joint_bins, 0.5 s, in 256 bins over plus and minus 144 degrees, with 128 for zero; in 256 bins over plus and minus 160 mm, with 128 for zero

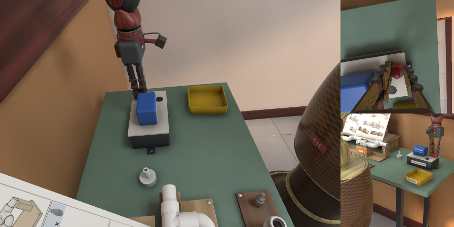R joints 20 49 4 84 -1 43 -10, 680 -237 91, 0 -1 -100, -17 -99 1, 26. Torso joints 267. Camera 623 277 474, -4 -71 -70, -99 11 -5

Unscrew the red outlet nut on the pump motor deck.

128 127 129 127 128 128 79 0 128
